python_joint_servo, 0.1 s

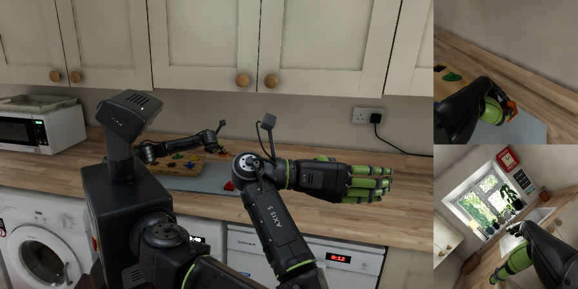R joints 82 70 -31 142 29 -115 134, 403 -376 420, 99 1 -14, 3 -99 14, 96, tips 15 -12 123, 21 106 124, 4 106 125, -13 107 122, -28 104 102. L joints 66 57 -57 87 22 -85 133, 628 489 119, 72 6 -69, 8 -100 -1, 5, tips 15 -31 124, 16 -58 126, 6 -44 69, -10 -40 61, -21 -40 55. Torso joints 404. Base. Camera -110 -678 665, 48 80 -35, 86 -52 0
right.servo_j([1.430, 1.227, -0.533, 2.470, 0.500, -2.008, 2.345])
right.gripper.move(0.096)
right.move_thumb(0.015, -0.012, 0.123)
right.move_index(0.021, 0.106, 0.124)
right.move_middle(0.004, 0.106, 0.125)
right.move_ring(-0.013, 0.107, 0.122)
right.move_little(-0.028, 0.104, 0.102)
left.servo_j([1.159, 0.999, -1.000, 1.526, 0.380, -1.482, 2.314])
left.gripper.move(0.005)
left.move_thumb(0.015, -0.031, 0.124)
left.move_index(0.016, -0.058, 0.126)
left.move_middle(0.006, -0.044, 0.069)
left.move_ring(-0.010, -0.040, 0.061)
left.move_little(-0.021, -0.040, 0.055)
torso.move(0.404)
base.move(0.000, 0.000, 0.000)

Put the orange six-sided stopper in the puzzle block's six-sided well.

right.servo_j([1.429, 1.227, -0.534, 2.469, 0.498, -2.007, 2.346])
left.servo_j([1.089, 1.183, -0.962, 1.724, 0.461, -1.498, 2.351])
left.gripper.move(0.000)
left.move_thumb(0.017, -0.042, 0.121)
left.move_index(0.018, -0.047, 0.122)
left.move_middle(0.006, -0.044, 0.066)
left.move_ring(-0.010, -0.040, 0.058)
left.move_little(-0.021, -0.040, 0.053)
